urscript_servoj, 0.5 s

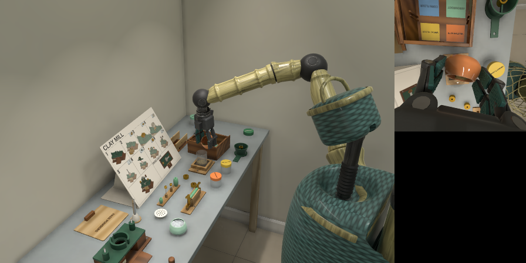R joints 140 33 37 97 125 73 -46, 765 -255 130, 0 -11 -99, -100 9 -1, 67. Torso joints 395. Camera -162 896 956, 58 -67 -46, -77 -64 -2
servoj([2.4383, 0.5717, 0.6411, 1.6961, 2.1804, 1.2799, -0.8051])
rq_move(102)
set_torso([0.395])

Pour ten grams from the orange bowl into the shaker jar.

servoj([2.4442, 0.7319, 0.6844, 1.6093, 2.3112, 1.2480, -0.8504])
rq_move(141)
